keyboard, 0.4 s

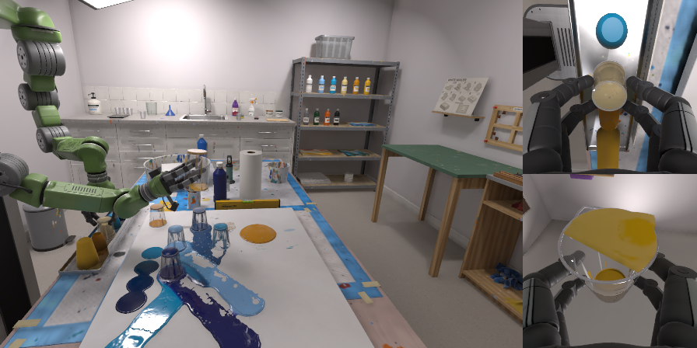R -188 256 824, 88 -47 4, -2 6 100, 58, tips 19 -38 146, 18 36 146, -18 36 146, -18 -38 146. L -543 485 912, 0 100 0, 99 0 14, 40, tips 19 28 146, 18 -28 147, -18 -26 147, -18 26 147. Base. Camera 559, 1 31 95, 100 -3 0

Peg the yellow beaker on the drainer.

R> x15 L> d45 r71 w10 k1 e1 z34 thumb 0 16 0 index 0 -17 0 middle 0 -19 0 ring 0 20 0
